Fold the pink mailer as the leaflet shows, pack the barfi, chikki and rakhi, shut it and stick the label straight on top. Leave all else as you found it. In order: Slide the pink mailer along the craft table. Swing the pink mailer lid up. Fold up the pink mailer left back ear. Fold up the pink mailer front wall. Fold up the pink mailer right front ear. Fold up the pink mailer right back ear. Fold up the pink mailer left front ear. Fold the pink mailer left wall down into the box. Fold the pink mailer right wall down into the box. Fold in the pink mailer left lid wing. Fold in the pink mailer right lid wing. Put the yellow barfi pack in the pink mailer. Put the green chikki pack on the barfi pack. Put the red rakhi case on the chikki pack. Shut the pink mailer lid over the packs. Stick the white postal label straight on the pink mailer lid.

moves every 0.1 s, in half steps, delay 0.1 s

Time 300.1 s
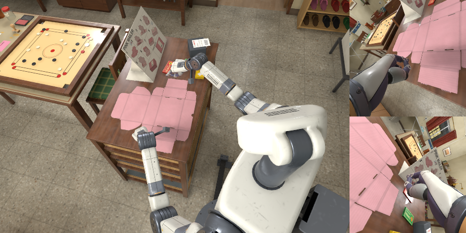C557 R487754485493593535403486517000t533578595i528607624m505540564r490538559l478537555e570724410 L451761382500600500550500413000t533422594i528394624m505460564r490463559l478462554e480738284

R457552534501500498500 L500500500
R472530521
R489510507
hold
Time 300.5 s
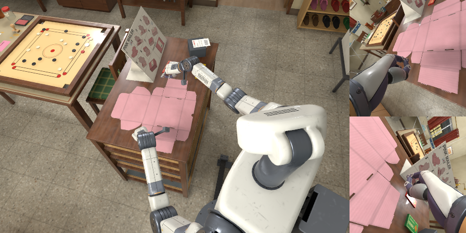C557 R480762491494593536402487518000t533578595i528607624m505540564r490538559l478537555e561719411 L451761382500600500550500413000t533422594i528394624m505460564r490463559l478462554e480738284

hold
R502530501 L502528501e489498488
R500560503 L502560501e476496478
R500580503 L500580500500498500500e476496475
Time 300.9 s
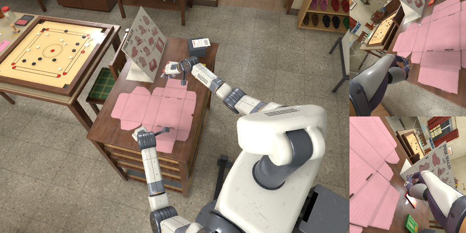C557 R481765491494593536402487518000t533578595i528607624m505540564r490538559l478537555e560720410 L452764382500600500549500413000t533422594i528394624m505460564r490463559l478462554e478737282

R500574503 L499576502e493502484
R502560501 L502562501
R501544498 L504544501
R502522501 L502522501
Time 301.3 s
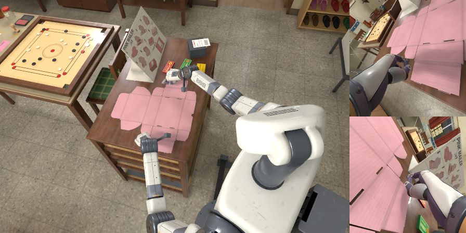C557 R480778491494593536402487518000t533578595i528607624m505540564r490538559l478537555e557719409 L451777382500600500550500414000t533422594i528394624m505460564r490463559l478462554e477738280

hold
hold
hold
R500502500
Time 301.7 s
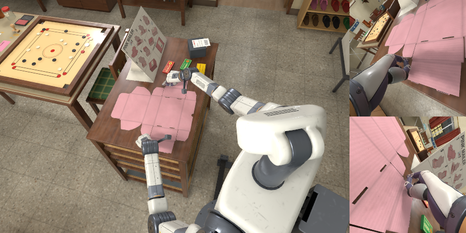C557 R481781491494593536402487517000t533578595i528607624m505540564r490538559l478537555e555718409 L452780382500600500550500414000t533422594i528394624m505460564r490463559l478462554e478738280

L500502500
R500504500 L500504500
R500504500 L500506500
R498504499 L500506500
